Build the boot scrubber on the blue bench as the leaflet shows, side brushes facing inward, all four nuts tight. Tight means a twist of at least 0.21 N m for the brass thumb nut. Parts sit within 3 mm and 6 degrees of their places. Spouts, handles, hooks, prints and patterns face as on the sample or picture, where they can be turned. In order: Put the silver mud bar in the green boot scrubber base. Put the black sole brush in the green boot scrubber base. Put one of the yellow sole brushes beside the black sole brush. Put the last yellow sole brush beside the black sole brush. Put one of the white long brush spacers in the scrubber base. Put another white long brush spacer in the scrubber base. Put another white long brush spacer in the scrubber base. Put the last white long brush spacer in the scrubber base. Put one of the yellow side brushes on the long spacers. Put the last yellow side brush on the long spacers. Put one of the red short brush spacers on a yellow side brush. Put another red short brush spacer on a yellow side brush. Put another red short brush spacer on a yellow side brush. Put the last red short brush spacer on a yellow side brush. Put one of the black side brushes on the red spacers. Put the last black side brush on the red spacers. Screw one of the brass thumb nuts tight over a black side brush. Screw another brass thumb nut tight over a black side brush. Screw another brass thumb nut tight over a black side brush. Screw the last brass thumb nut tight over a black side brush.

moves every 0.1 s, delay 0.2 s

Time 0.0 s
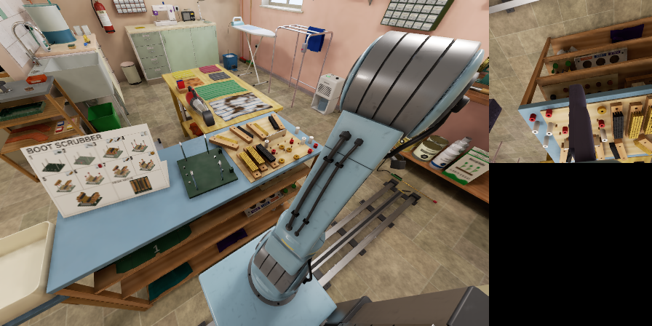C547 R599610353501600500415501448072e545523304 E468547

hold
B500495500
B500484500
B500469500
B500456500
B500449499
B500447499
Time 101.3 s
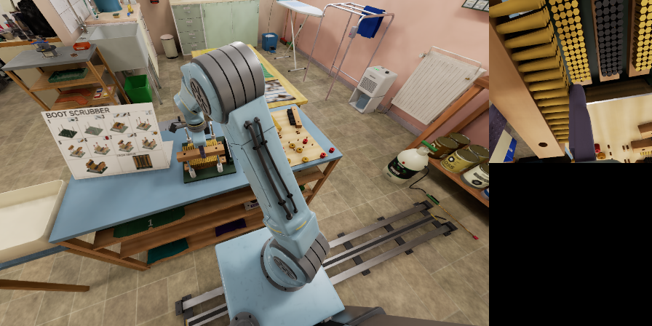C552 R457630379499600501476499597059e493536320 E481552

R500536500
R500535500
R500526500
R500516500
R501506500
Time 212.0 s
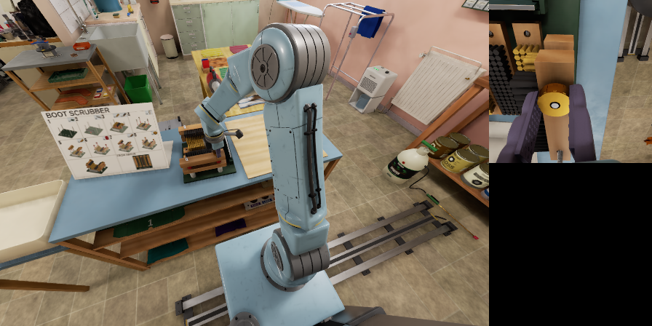C552 R474634368500600501537501407027e517530324 E481552

R493500502500555500500
R493500503500555500500
R494500505500556500500
R495500506500555500500
R496500507500555500500
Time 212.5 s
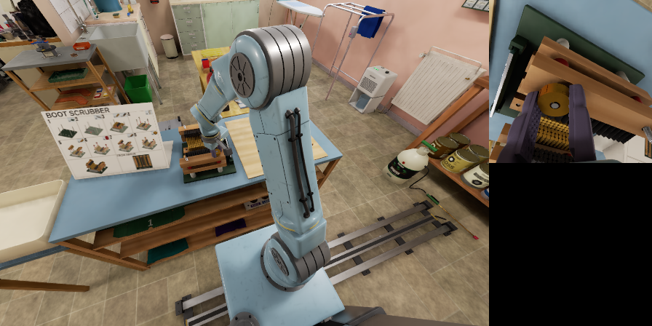C552 R470634369500600501437500422027e509530320 E481552

R498500507500556500500
R499500508500555500500
R501500508500555500500
R502500507500555500500
R503500507500555500500
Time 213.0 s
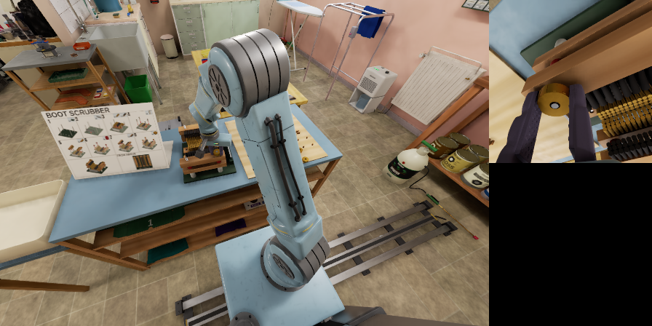C552 R469634372500600501401500516027e502531317 E481552

R505500506500557500500
R506500505500556500500
R506500503500555500500e484504491
R507500502500555500500
R507500501500555500500
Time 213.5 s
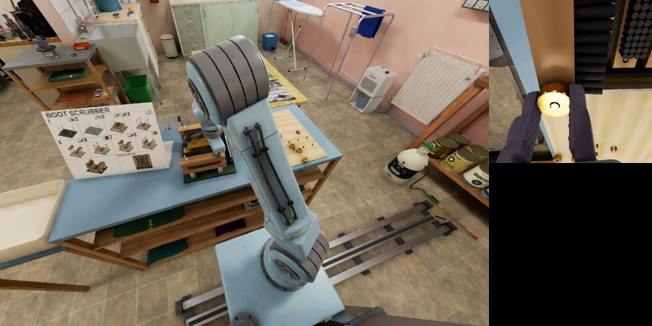C552 R471634375500600501466499594027e494532314 E481552

R507500499500554500500
R506500498500555500500
R506500496500555500500
R505500495500555500500
R503500494500556500500
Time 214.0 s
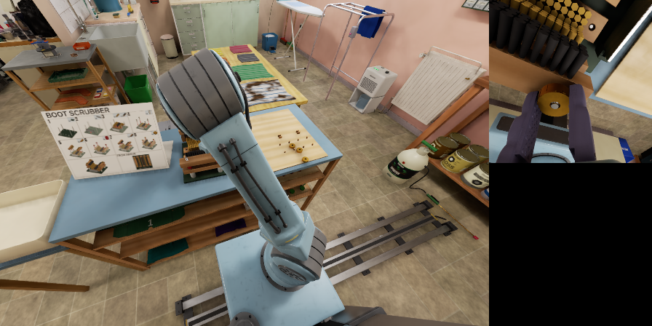C552 R475634374500600501565499576027e486535309 E481552

R502500494499555500500
R501500495499547500500e471516485
R500500496500534500500e465522484
R500500498500519500500e475518489
hold
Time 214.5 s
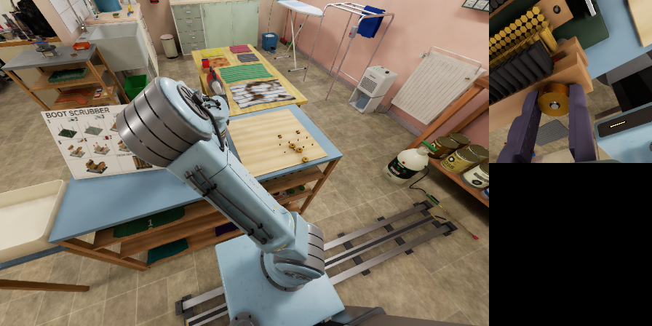C552 R476634371500600500599500490027e473541301 E481552

R500500500500501500500
hold
R500500500500500500512
hold
hold
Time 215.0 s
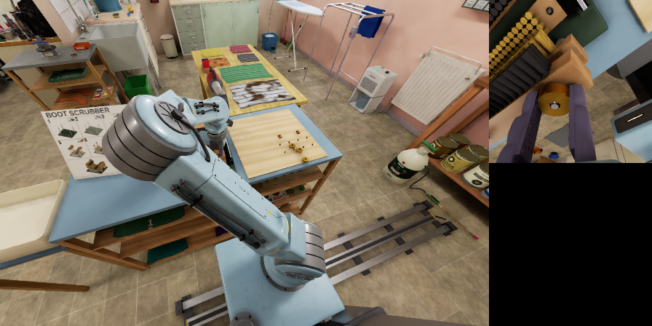C552 R476634371500600500598500479027e467545298 E481552

hold
R500500500500499500500
R502500501500490500500e497502500
R504500503500477500500
R503500505500463500500
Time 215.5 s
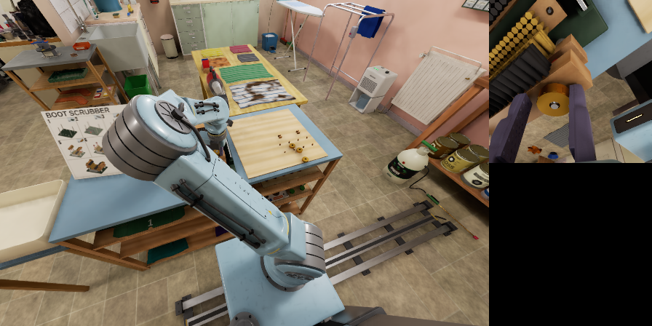C552 R476634371500600500598500482039e467545298 E481552

R501500508500450500500
R497500509500443500500
R495500508500442500500
R493499507500442500500
R492499505500442500500
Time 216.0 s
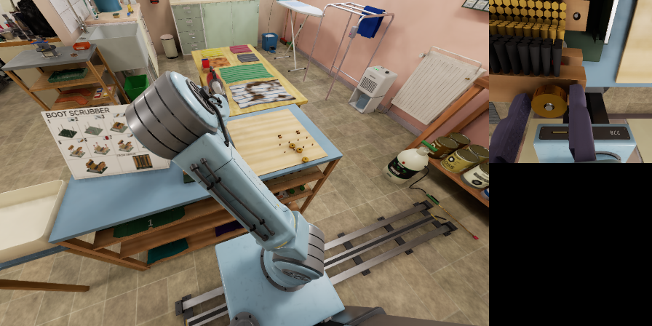C552 R476634374500600500579500562039e475540304 E481552

R491500503500443500500
R491500501500442500500
R491500499500441500500
R491500497500442501500
R492499495500442500500
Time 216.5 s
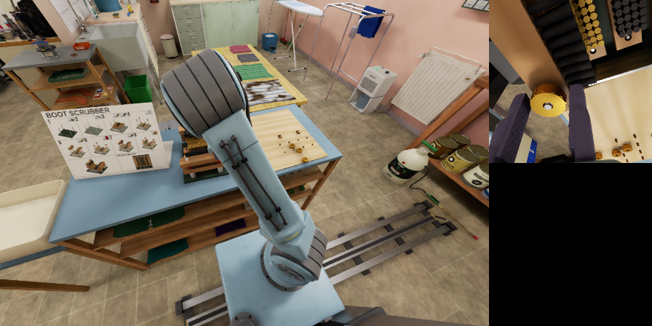C552 R472634376500600501480499598039e486535311 E481552

R493500493500442500500
R495500491500442500500
R497500491500442500500
R499500491500443500500
R501500491500442500500
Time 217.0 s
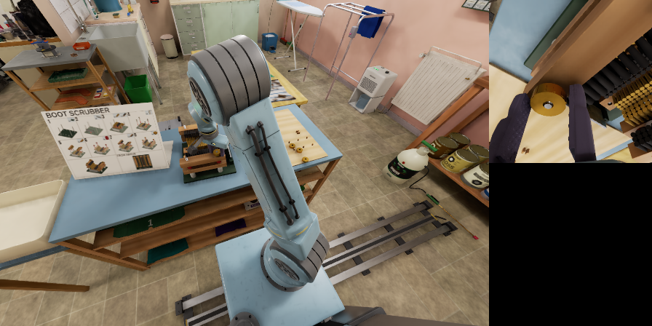C552 R468634373500600501403499525039e495532314 E481552

R503500491500441500500
R505500491500442500500
R507500493500444500500
R508500495500444500500e512497502
R508500497500445500500
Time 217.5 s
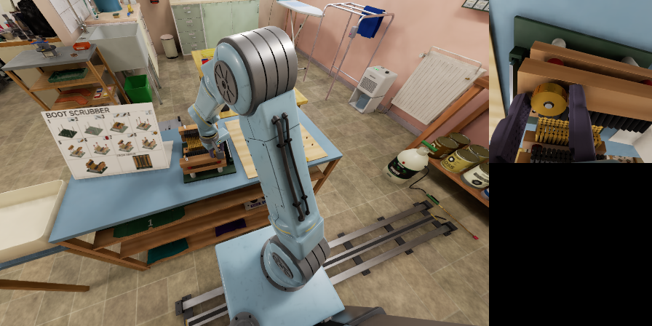C552 R469634368499600501434500425039e504530317 E481552

R508500499501445500500
R509500501500446500500
R509500502500447500500
R508500504500447500500
R507500505500447500500
